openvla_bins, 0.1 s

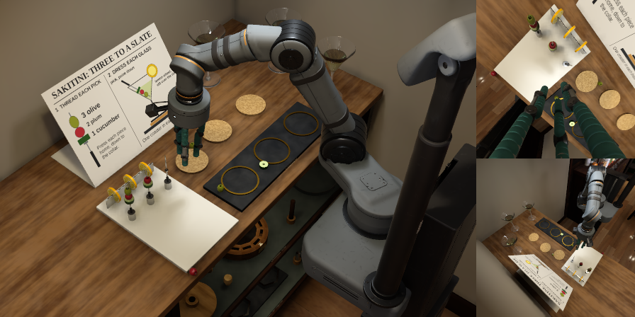R -131 -11 1647, -8 68 73, -78 -50 38, 33. Camera 1369, 1 -69 -73

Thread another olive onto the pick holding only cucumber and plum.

140 135 140 127 129 127 66
